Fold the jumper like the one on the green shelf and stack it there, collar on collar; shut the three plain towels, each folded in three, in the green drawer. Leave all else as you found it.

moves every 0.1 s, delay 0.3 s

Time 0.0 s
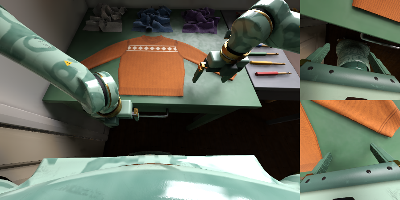C565 R564594316500600499600500502110e626538280 L475605279499600499600501502110e415516302 E499565

hold
E490490
E466465
E434432
E404401
E387384
E388385
E408405
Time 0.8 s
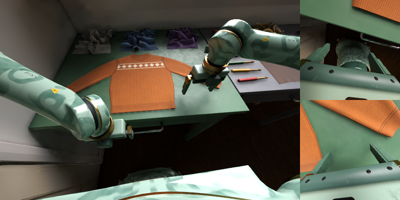C555 R550596323500600499598500519110e617540297 L468607271499600499598501518110e406518283 E490556

E441439
hold
hold
hold
hold
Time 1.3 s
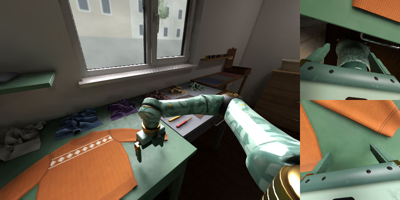C525 R502605329501600499577500564110e573549339 L455617244500600499577501564110e395527225 E461526

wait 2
E501500
E515500
E542502
E576504
E607506
E628507
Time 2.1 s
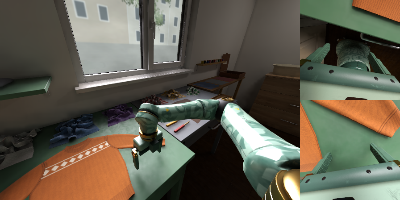C525 R504605329501600499578500563110e575549338 L456617245500600499578501562110e395527227 E462525

E635508
E626507
R500499499 E604506
E570504
L500499499
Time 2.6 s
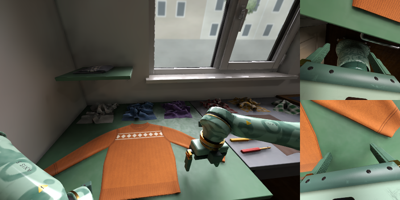C527 R565605308500600499600500501110e627549270 L475616272499600499600501501110e416527295 E500527

R500500500
hold
hold
hold
hold
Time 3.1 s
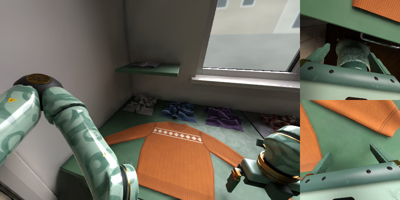C528 R582604291500600499597500477110e633548240 L486616277499600499597501477110e434526314 E514528

hold
B499496500
B498486500
B497474500
B495463500
B494455500
B494452500
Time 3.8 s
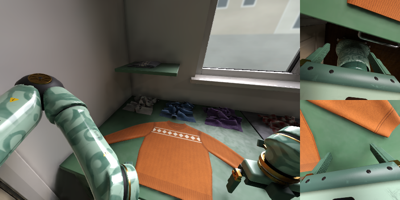C528 R582604291500600499597500477110e632548240 L486616277499600499597500476110e434526314 E514528

B494451501
B494455501
B495463500
B496474500
B498487500
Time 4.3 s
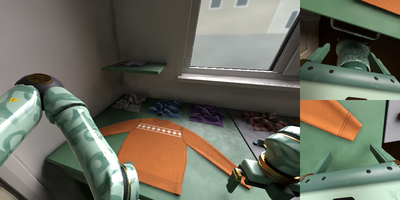C528 R582605291500600499597500477110e630548240 L486616277499600499597501476110e432526315 E514528

hold
hold
hold
hold
hold
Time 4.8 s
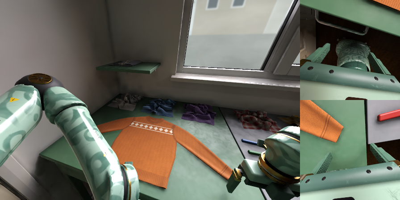C528 R582604291500600499597500477110e633548239 L486616277499600499597501476110e435526314 E514528

R499496500 L500497500
R500492499e499492498 L500493499e500489496
R500488499e498487497 L500489499e500483494
R500485498501500500500e497483496 L500485499501500500500e499480492
R499483499e497481496 L499483499e498478492
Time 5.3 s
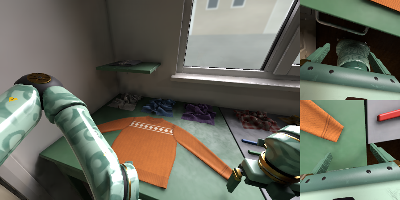C528 R582604291500600499597500477110e633548240 L486615277499600499597501476110e435526314 E514528

R500479500e496477496 L499479499e497474490
R500476499e496475496 L500476499e496472489
R499473499e496474496 L500474500e496470489
R499474500e496475497 L500475500e496472489
R500479500e496478496 L500478499e497476491
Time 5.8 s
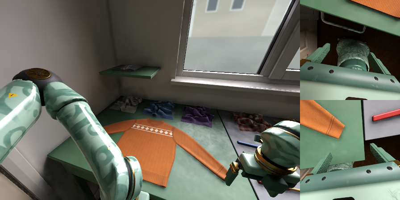C528 R583604296500600500597500477110e632547243 L488615283499600500597501476110e435522314 E514528

R500479499e496477496 L500479500e497477491
R500478499e496476496 L500479500e497476491
R500478499e496477496 L499479499e497477491
R500479500e496477496 L500478499e497477492
R500478500e496476497 L500477499e498476491
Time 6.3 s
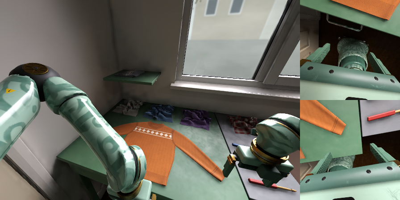C528 R584603302500600500597500477110e632547247 L489614289499600500597501476110e435521315 E514528

R500480499e496478497 L500480500e498479493
R499480499e496478497 L500481500e498479493
R499479500e496477497 L500480500e498478493
R500478500e496477497 L500478499e498477492
R500478500e496477497 L500478499e498477493
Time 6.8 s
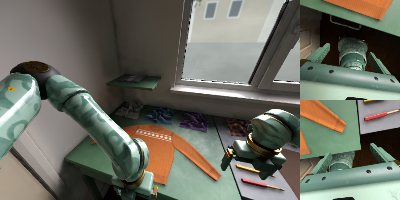C528 R586603307500600500597500477110e631546250 L490615294499600500597501476110e435521316 E514528

R500478499e496476497 L500478499e498477493
R500479499e496477497 L500479500e498478493
R500478500e496477497 L500478500e498477493
R500478500e496476497 L500478500e499477493
R500478499e496476498 L500477499e499477494
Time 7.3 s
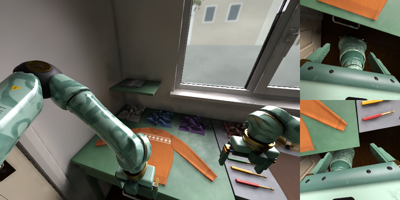C528 R587604312500600500597500477110e630545254 L492615299499600500597501477110e435520317 E514528

R500477499e496476498 L500477499e499477494
R499477500e496475498 L500477500e499476494
R499477500e496475498 L499478500e499476494
R500478500e497476498 L499478500e499477495
R500476500e497475498 L500476499e499477495
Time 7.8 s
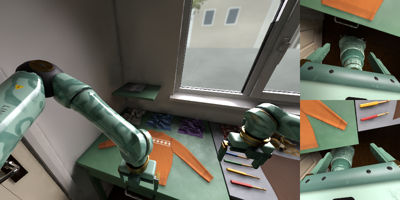C528 R588604316500600500597500477110e629545257 L493615303499600500597501476110e436520318 E514528

R500478499e497476498 L500477499e499478495
R500479499e497477499 L500479500e500478496
R500479500e497477499 L500480500e500479496
R500479500e497478499 L500480500e500479496
R500481500e497480499 L500480499e499480497
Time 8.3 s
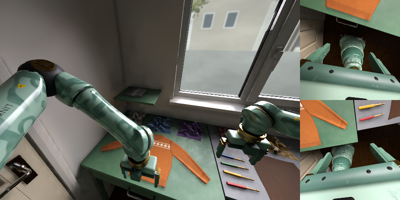C528 R589604320500600500597500477110e628543259 L493616307499600500597501476110e436520319 E514528

R500479500e497478499 L500478499e499479497
R500477500e497476499 L500477500e500477497
R500478499e497476499 L500479500e500478497
R499481499499500500500e497477500 L500481500e501480498
R499484500e497479500 L500484500499500500500e501481498
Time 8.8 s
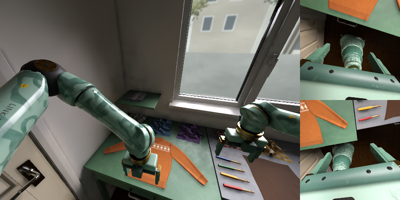C528 R590605323500600500597500477110e627543261 L494616309499600500597501476110e437520319 E514528

R500487500e498484500 L500487500e501485499
R501491500e500489499 L500491499e501489499
R500494500e500492499 L500494499e500494499
L499497500
hold
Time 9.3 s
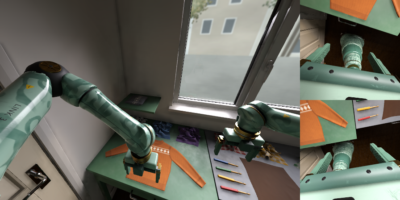C528 R590607325500600499597500477110e626542263 L495618311499600499597501477110e438521320 E514528

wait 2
R500499499
R499499499
R497500499500500502500
R493500499500501504500
R488500498500502506500e500499500
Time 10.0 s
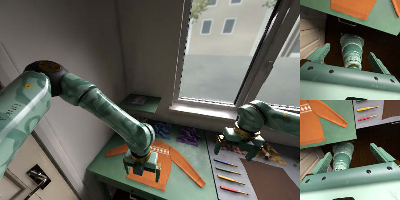C528 R590606325500600499597500477110e626541263 L494618311499600499597501477110e438519320 E514528

R483500497499503508500e500500500
R479500497499504510500e499502502
R474499497498505512500e500502500
R470497497498507514500e500502500
R466495496497508516500e500503500
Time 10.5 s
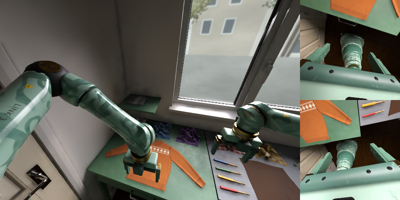C528 R585607324492600498596508474110e626541263 L494618311499600499597501477110e438520320 E514528

R462493495495509519500e500504500
R460490496494511521500e500504500
R457486497493513522500e500505500
R456481498492515523500e501506499
R455476499490517525500e501506499
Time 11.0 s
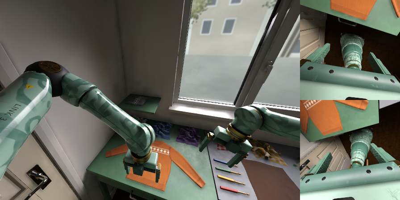C528 R568606322465593496586531460110e626543264 L494618311499600499597501477110e438520320 E514528

R457472501487519527500e500507500
R459467505484520528500e499507501
R463464508482521528500e500507500
R468462512479523528500e500508500
R474461517476524529500e499508501
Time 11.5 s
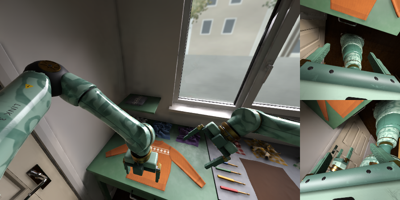C528 R545595322428569498551551431110e626545264 L494618311499600499597501476110e438519320 E514528

R481462521473524529500e500509499
R488466524469525529500e500509499
R494471528466525529500e500509499
R500478530464525528500e500511499
R506486531462524527500e500510499
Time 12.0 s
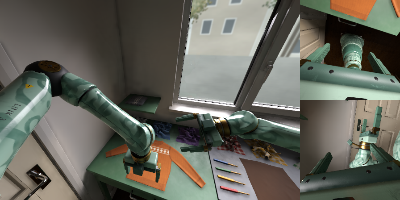C528 R529574331404524517488521403110e625549264 L494618311499600499597501477110e438520320 E514528

R511493536462525525500e498509501
R517496545464528521500e496506504
R522500548466530518500
R525507544466531517500e493501509
R526514535465530516500e493503508
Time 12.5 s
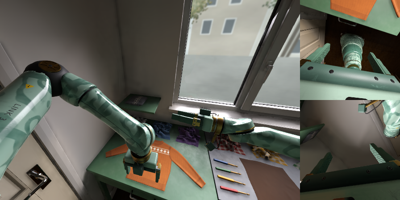C528 R531566349415504553454444431110e624553266 L494618311499600499597501477110e438520320 E514528

R524520524464528515500e493502508
R521524513465526514500e492501509
R518527503465524512500e492500509
R516530495464523511500e492500508
R514533488465523510500e491499509
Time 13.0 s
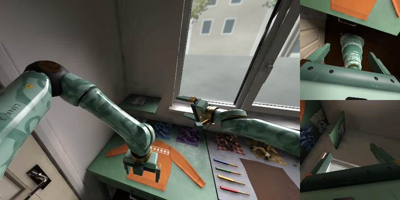C528 R544572368449530580459409508110e620553270 L494618311499600499597501477110e438519320 E514528

R512534481465523508500e491494510
R511531476466522506500e491492510
R510526473468521504500e491493509
R509521471471520501500e491491509
R508516470473518499500e491491509
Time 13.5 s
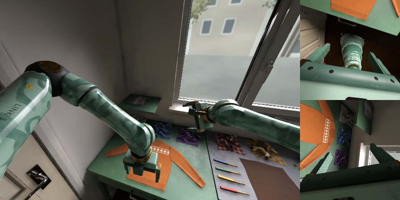C528 R551587364470568567490428568110e617552273 L494618311499600499597501477110e438519320 E514528

R507511471476515498500e492494507
R506506473479513497500e493493506
R506504474482512496500e493494506
R506502477484510496500e494496505
R505499481487508496500e494496505
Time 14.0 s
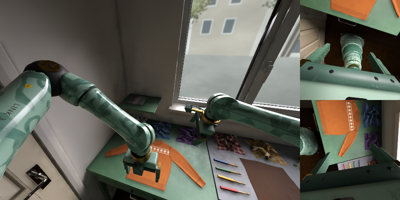C528 R556598348486594532521471593110e613549277 L494618311499600499597501476110e438519320 E514528

R504499484489507496500e495496504
R503499487491506496500e495496504
R503498490493504497500e496497503
R502498493495502498500e498498501
R501498495
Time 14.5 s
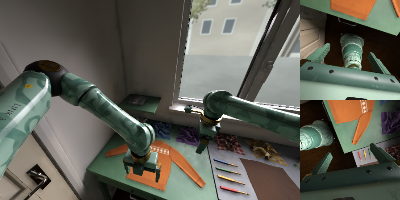C528 R559599337496600508536494593110e610546280 L494618311499600499597501477110e438519320 E514528

R500500498499501499500
R500500499
hold
hold
hold
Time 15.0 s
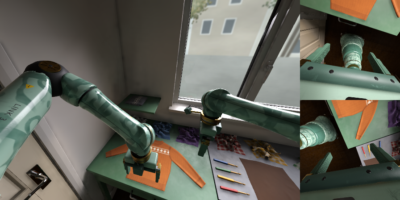C528 R560598334500600500540500591110e609545281 L494618311499600499597501477110e438519320 E514528

hold
R500499499
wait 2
R500499500
B501500500
B504501500
B509502500
B513504500
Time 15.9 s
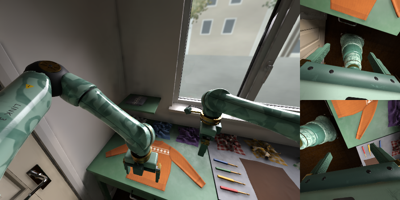C528 R560598334500600500541500591110e609545280 L494618311499600499597501477110e438519320 E514528

B516505500
B519506500
B522506499
B524507499
B525507500
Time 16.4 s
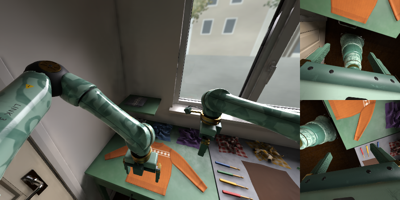C528 R560598334500600500541500591110e609545281 L494618311499600499597501477110e438519320 E514528

B525507500
B526508499
B526508499
B524507500
B522506500
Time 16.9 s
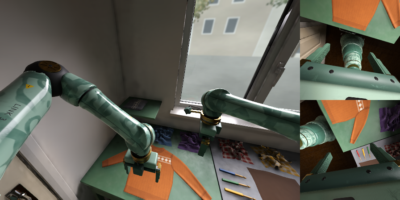C528 R560598334500600500541500591110e609545279 L494618311499600499597501477110e438519318 E514528

B519505500
B516505500
B512504499
B508502499
hold
